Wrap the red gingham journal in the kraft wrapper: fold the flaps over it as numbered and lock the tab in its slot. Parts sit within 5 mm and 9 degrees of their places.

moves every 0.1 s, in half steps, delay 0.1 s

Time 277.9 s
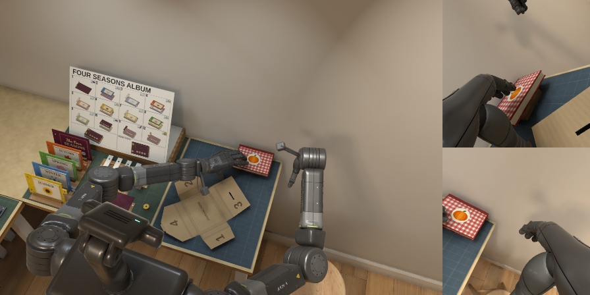C556 R571815442481598491537516591096t515479618i521615619m504615620r487616617l472613596e564788349 L522854464546586523421551466096t515512623i521394624m504394625r487393622l472396602e413798416

L547498453496508498500
L543498450496506500500
L541500446498504502500
L537498444498504502500
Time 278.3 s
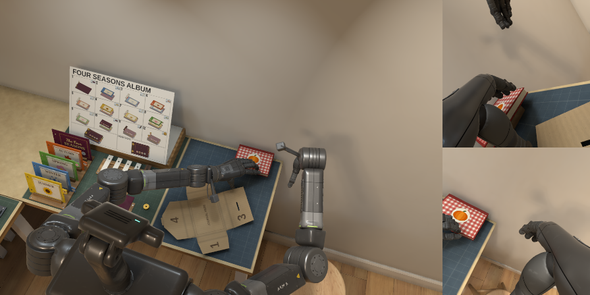C556 R571815442481598491537516591096t515479618i521615619m504615620r487616617l472613596e564788350 L532854453547586519420550469096t515512623i521394624m504394625r487393622l472396602e420798414

L534498442498504504500e523504489
L530498440498502504500e521502491
L526500439500502504500
L522500437500502504500
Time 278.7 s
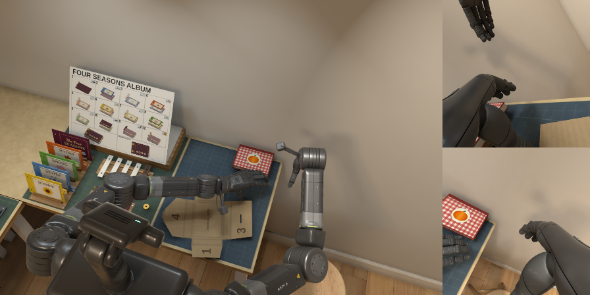C556 R571815442481598491537516591096t515479618i521615619m504615620r487616617l472613596e564788350 L539854440545588517417548470096t515512623i521394624m504394625r487393622l472396602e424800412

L520498435498502504500
L513498443498502504500
L509494450498502504500
L506476466
